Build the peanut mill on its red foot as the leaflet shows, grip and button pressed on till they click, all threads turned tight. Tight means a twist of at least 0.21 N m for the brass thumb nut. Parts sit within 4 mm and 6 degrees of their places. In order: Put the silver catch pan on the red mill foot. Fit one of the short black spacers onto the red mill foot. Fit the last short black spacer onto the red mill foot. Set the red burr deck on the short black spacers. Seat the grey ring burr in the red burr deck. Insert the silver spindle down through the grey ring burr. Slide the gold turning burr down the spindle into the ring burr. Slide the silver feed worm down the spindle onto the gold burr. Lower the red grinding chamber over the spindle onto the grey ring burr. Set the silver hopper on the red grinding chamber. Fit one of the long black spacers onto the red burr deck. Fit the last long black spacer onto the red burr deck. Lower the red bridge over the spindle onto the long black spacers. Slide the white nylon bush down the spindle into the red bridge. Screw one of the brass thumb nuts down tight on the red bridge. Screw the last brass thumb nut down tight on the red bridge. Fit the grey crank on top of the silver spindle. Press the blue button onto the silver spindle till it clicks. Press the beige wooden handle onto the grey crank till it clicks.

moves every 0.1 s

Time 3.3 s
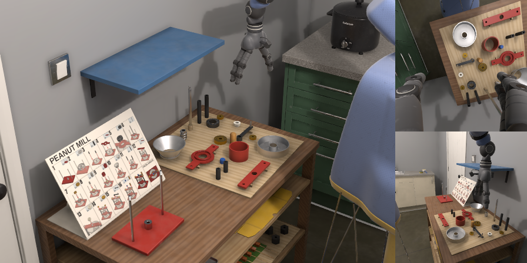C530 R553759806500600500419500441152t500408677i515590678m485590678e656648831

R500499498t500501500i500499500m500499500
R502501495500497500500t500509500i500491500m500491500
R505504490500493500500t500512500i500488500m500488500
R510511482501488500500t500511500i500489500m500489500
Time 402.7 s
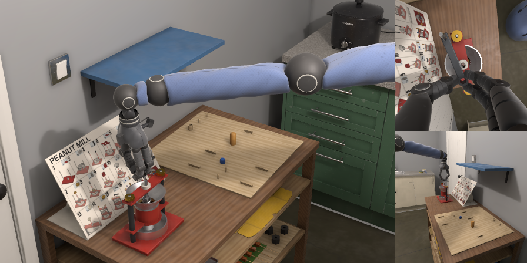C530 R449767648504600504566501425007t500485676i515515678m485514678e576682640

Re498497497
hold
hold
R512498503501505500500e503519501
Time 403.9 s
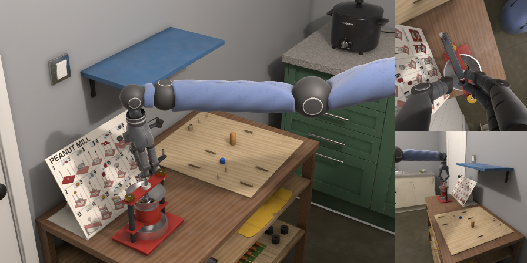C530 R455768652506600507551503414007t500485676i515514678m485514678e582701641

hold
R502497499
R501498499
R501499499
R502500498
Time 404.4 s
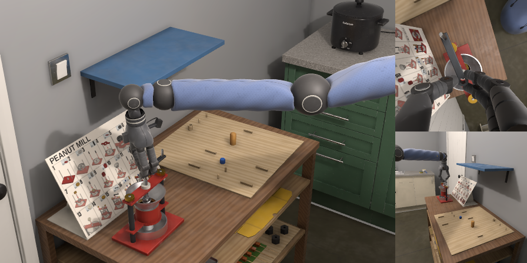C530 R454769653506600507551503414007t500485676i515514678m485514678e581699642

R503501498
R504501498
R504501498
R503501498
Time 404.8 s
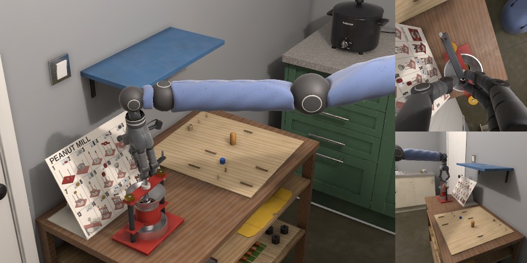C530 R455770653506600507551503414007t500485676i515514678m485514678e581699642

R503501498
R503501498
R504502498
R504501498
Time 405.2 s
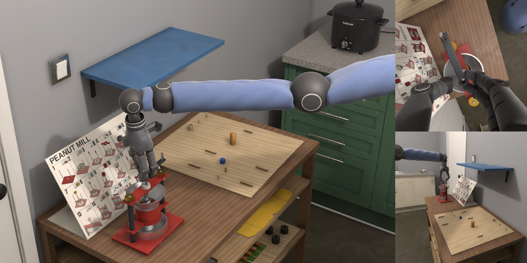C530 R454772653506600507551503414007t500485676i515514678m485514678e581698642

R504501498
R504500498
R504500498
R504501498
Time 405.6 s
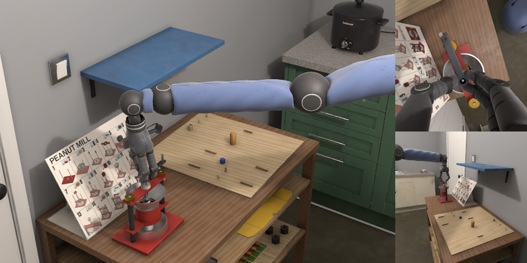C530 R454774653506600507551503414007t500485676i515514678m485514678e581698642

R504501498
R504502498
R504502498
R504501498
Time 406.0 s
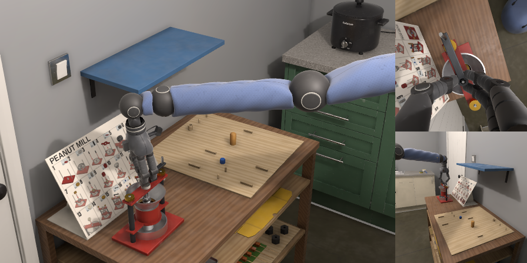C530 R454776653506600507551503414007t500485676i515514678m485514678e580696641

R505501498
R505501498
R505501498
R505497499
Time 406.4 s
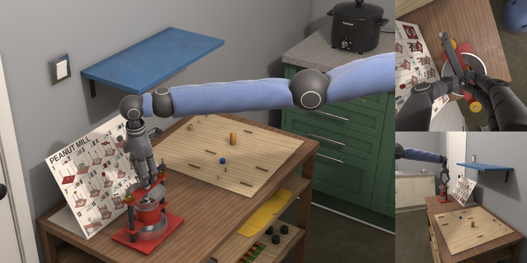C530 R454778653506600507551503414007t500484676i515514678m485514677e580695641

R505497498
Rt500514494i500483492
hold
hold
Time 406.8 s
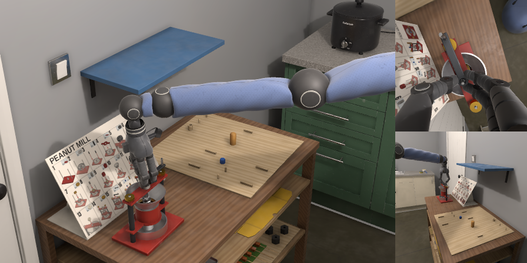C530 R454778653506600507551503414007t500484676i515514678m485514678e580695641

hold
R505496497t500513494i500485493m500492497
Rt500506498i500493497m500496499
Rt500499500i500501500m500501500
R506495498t500498500i500502500m500502500
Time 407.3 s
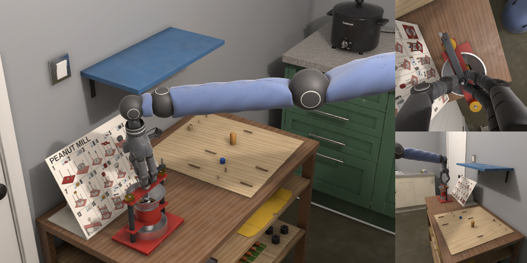C530 R454777653506600507551503414009t500483677i515515678m485515678e580695641

R506488498t500498500i500503500m500503500
R505481499t500497500i500503500m500504500
R504474499t500491500i500509500m500510500
R504473498t500492500m500509500
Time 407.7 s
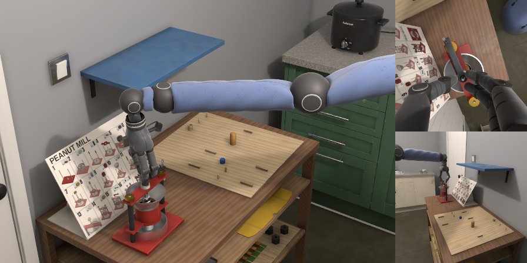C530 R454771653506600507551503414018t500479677i515520678m485519678e581699642

R503477497
R503483497
R503491498
hold
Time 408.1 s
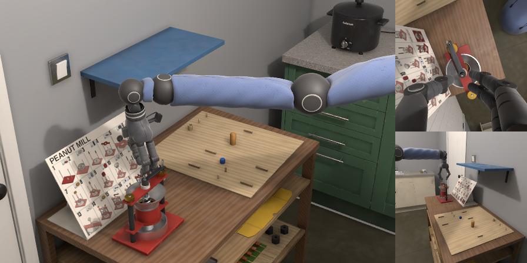C530 R455764653506600507551503414030t500473677i515526678m485526678e581699642

hold
hold
R503497498
R504497498
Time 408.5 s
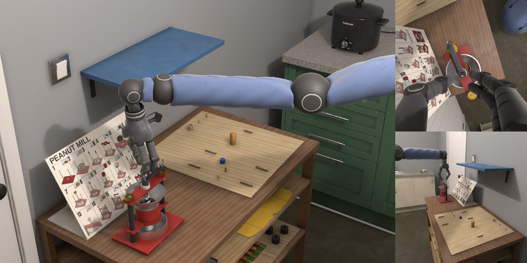C530 R455764653506600507551503414030t500473677i515526678m485526678e581698642

hold
hold
hold
R505486500500502501500t500498500i500501500m500501500
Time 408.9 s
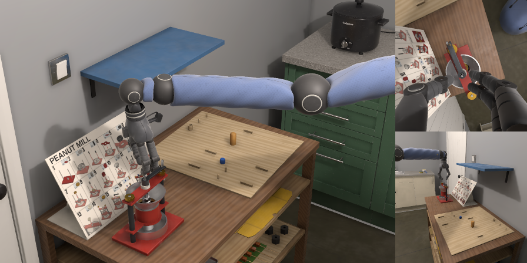C530 R455764653506600507551503414030t500473677i515526678m485526678e581699642

R507476505500505501500
R514478517501514502500
R522486529501523503500
R529501540501529503500
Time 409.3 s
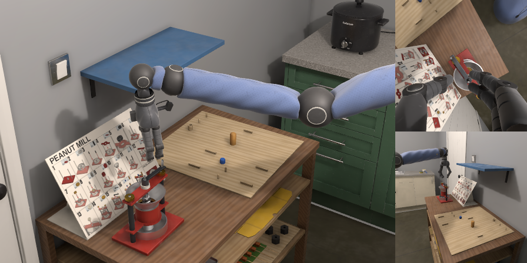C530 R462756663503600506527505404033t500471677i515527678m485527678e586711644

R532510547501533503500
R534518548501533503500
R533521547501532503500
R533524546501531502500
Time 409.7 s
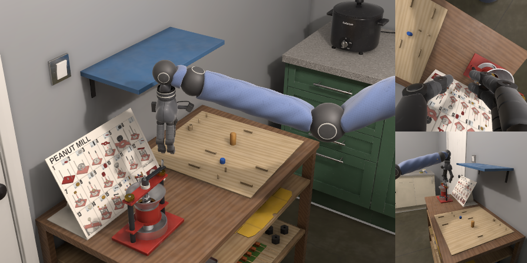C530 R475765684501600505478505403033t500471677i515527678m485527678e598729653

R533524545501530501500
R533525544500530501500
R532526544500530501500
R532527544500530501500
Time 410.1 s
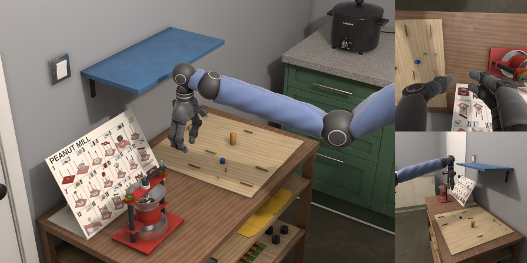C530 R489777705501600504436504423033t500471677i515527678m485527678e609740662

R532527543500529501500
R532527543500529501500
R533527542500530501500
R533527542500530500500
